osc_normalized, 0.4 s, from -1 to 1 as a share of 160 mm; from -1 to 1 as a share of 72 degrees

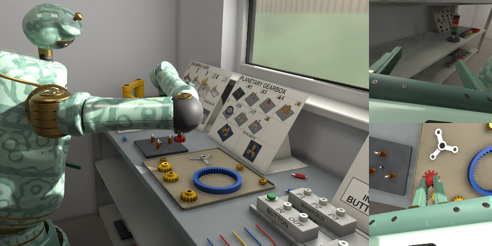R 544 -93 888, 31 11 -94, 35 -94 1, 13. L 232 310 607, 69 -72 -7, -71 -66 -25, 110. Base. Camera 24 -1100 1276, 45 84 -30, 88 -47 1

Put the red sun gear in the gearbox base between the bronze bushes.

[-0.001, 0.094, -0.002, 0.000, 0.001, 0.003, 1.00, 0.000, 0.000, 0.000, 0.000, 0.000, 0.000, -1.00, 0.000, 0.000, 0.000]
